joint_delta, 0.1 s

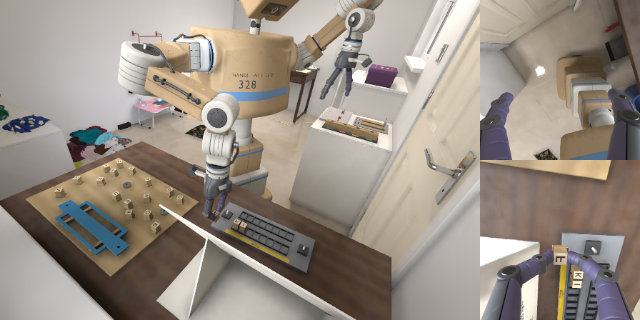R joints 96 44 -110 92 -73 3 17, 409 -350 814, -1 0 -100, -51 86 0, 11, tips 0 -14 145, 0 14 146. L joints 149 27 -112 118 -71 47 -91, 309 200 1090, 0 0 -100, 0 -100 0, 126, tips 0 75 146, 0 -74 147. Torso joints 460. Base. Camera 802 -574 1292, -68 50 -54, 54 84 10

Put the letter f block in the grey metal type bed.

R497379487385516535514489t500528484i500458472 L500501500501500500501500 B500500500
